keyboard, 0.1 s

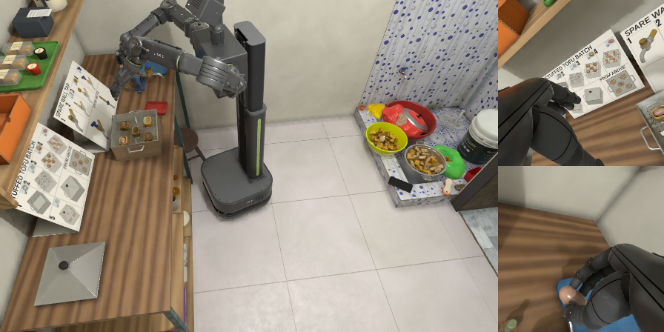R -728 1121 1577, -9 99 -8, -76 -1 65, 16, tips 13 23 104, 20 52 105, 5 51 105, -8 34 52, -18 33 47. L -476 829 993, 0 100 0, 91 0 42, 81, tips 13 10 103, 18 -89 104, 3 -90 105, -11 -90 102, -24 -88 86. Base. Camera 1266, 0 80 60, 100 0 0

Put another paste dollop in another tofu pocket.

R> d8 r2 s22 q3 x15
